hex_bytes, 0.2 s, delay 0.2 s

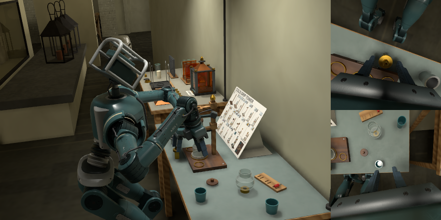R 103 629 1209, 25 96 8, 34 -1 -94, 36. L 4 830 1653, -17 98 -5, -29 0 96, 60. Base. Camera 897, -2 35 94, 100 7 0

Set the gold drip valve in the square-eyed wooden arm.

800800800800800800ACA800800800800800800748800800800
